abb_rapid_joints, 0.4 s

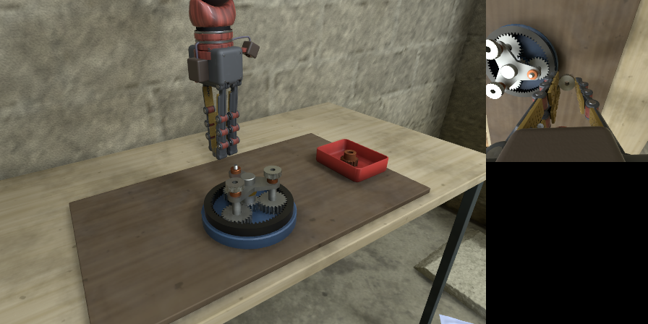R joints 15 30 32 76 1 42 -85, 657 -161 118, 1 0 -100, 94 -34 1, 27. Torso joints 262. Base. Camera 349 308 367, 43 -78 -46, -88 -47 -3
MoveAbsJ [14.7,29.8,32.0,75.7,0.7,41.5,-85.3], vmax, fine, tool0;
g_MoveTo 27.1;
Set_torso [261.5];
Set_base [0.0,0.0,0.0];

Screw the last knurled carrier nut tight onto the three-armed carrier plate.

MoveAbsJ [13.3,23.2,33.8,82.0,0.8,40.4,-137.2], vmax, fine, tool0;
g_MoveTo 22.8;
